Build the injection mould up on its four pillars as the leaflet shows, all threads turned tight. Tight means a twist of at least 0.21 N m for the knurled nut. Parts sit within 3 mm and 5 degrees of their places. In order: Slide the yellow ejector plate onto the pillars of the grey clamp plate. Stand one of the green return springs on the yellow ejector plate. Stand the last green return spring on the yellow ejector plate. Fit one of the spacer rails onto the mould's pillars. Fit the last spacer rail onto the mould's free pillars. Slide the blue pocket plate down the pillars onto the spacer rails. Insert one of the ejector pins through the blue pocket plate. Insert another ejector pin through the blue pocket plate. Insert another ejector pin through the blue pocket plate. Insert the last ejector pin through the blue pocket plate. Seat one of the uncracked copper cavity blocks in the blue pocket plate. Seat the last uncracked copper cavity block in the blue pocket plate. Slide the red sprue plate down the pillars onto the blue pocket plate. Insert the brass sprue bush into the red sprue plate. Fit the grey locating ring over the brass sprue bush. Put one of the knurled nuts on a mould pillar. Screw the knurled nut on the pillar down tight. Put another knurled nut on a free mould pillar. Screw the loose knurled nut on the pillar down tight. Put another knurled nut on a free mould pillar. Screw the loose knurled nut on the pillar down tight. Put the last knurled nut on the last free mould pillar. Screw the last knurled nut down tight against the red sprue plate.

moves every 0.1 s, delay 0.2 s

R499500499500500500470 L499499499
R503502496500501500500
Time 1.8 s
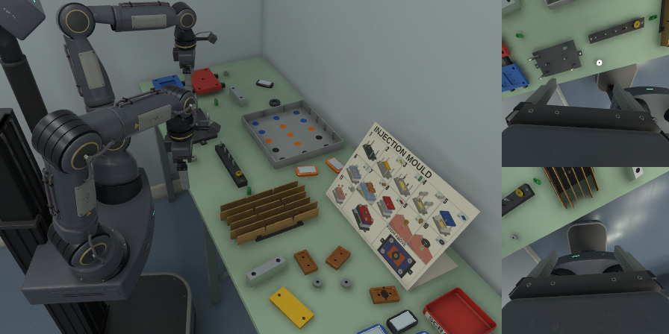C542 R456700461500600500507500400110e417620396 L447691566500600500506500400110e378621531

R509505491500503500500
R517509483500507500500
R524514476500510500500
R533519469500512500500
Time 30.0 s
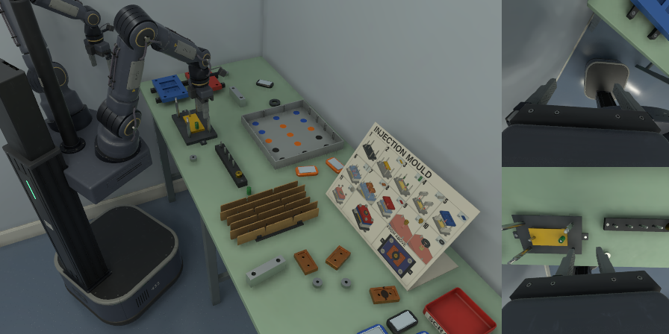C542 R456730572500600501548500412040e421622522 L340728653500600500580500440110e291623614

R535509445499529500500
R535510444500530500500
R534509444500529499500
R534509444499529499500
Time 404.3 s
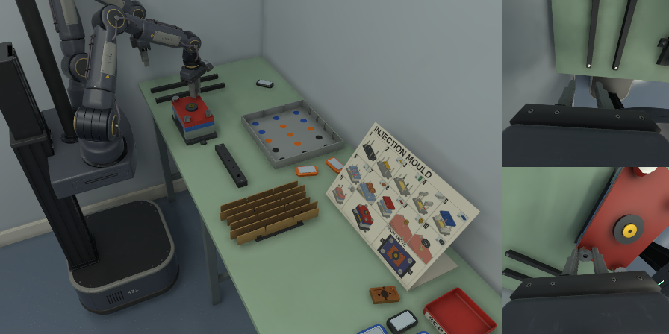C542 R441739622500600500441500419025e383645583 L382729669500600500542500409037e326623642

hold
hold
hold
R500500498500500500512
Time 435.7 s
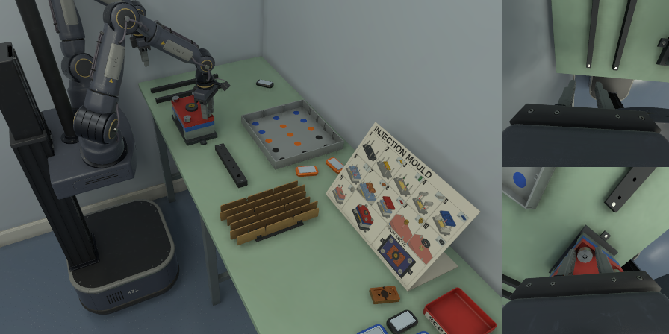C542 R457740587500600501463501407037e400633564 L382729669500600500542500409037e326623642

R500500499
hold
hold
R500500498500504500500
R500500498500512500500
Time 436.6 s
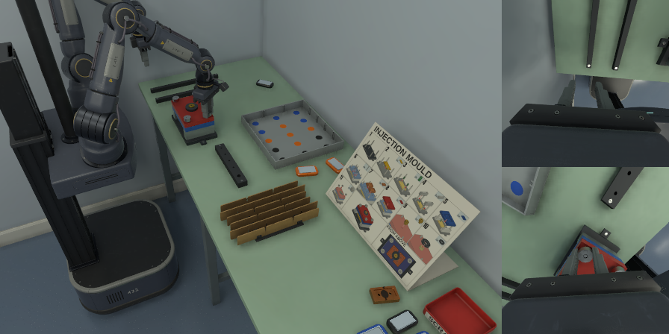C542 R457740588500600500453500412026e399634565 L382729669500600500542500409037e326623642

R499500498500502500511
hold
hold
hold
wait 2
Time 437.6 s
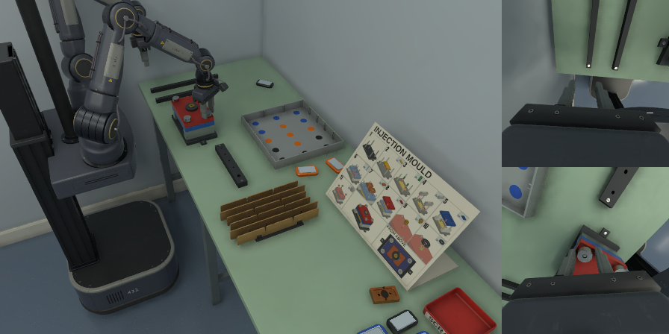C542 R457739587500600500451500413037e398634565 L383729669500600500542500409037e326623642

R493466481500488500523
R488467469500481500500e486478463
R485468459500475500500e485477452
R483467454500472500500e485478442
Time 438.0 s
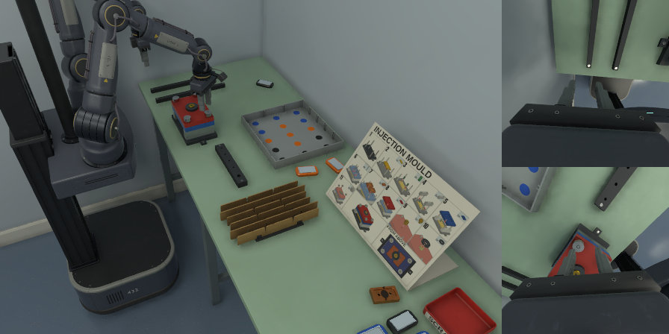C542 R455727582500600500462500407037e394628557 L382729669500600500542500409037e326623642

R482467453500470500500
R482466452500469500500
R483469455499472500500
R486474461499476500500
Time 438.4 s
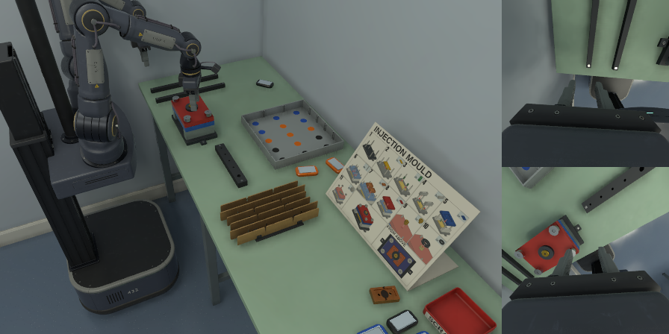C542 R448713564500600501502501400056e388619533 L382729669500600500542500409037e326623642

R489480468499480500500
R491487475499485500500
R493497483499490500500
R496506491499494500500
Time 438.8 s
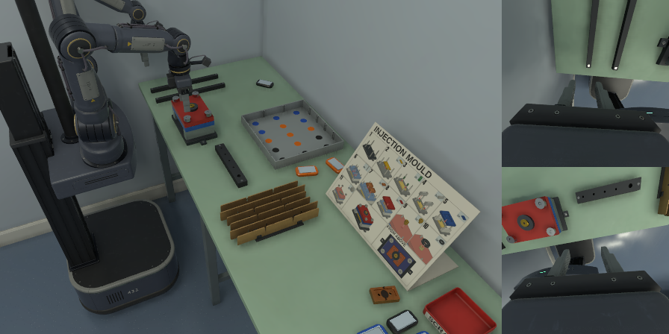C542 R443703549500600501535501406060e386620502 L383729669500600500542500409037e326623642

R498509496
R499506499
hold
hold
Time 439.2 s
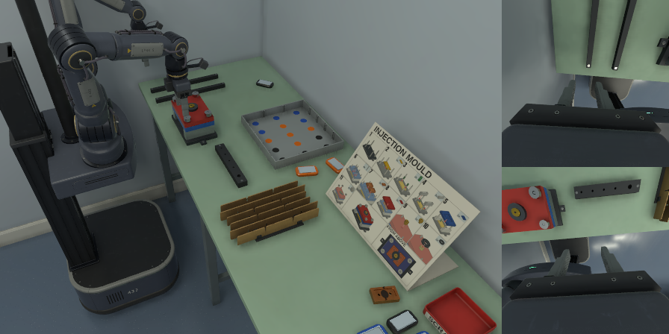C542 R442705545500600500541500409060e388623493 L383729669500600500542500409037e326623642

hold
hold
hold
hold
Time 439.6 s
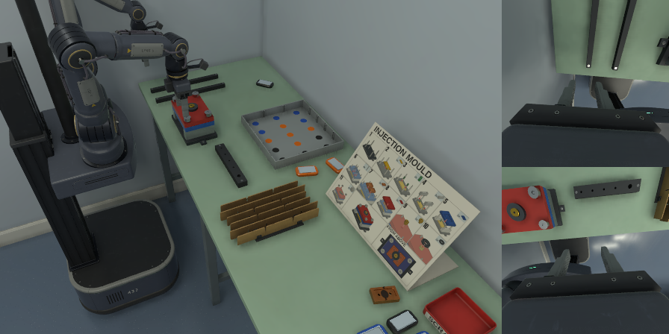C542 R442706545500600500541500409060e387622494 L383729669500600500542500409037e326623642

hold
hold
hold
hold
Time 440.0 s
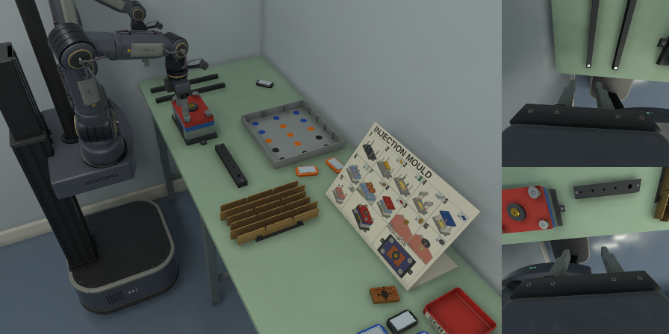C542 R442706545500600500541500409060e387622494 L383729669500600500542500409037e326623642

done
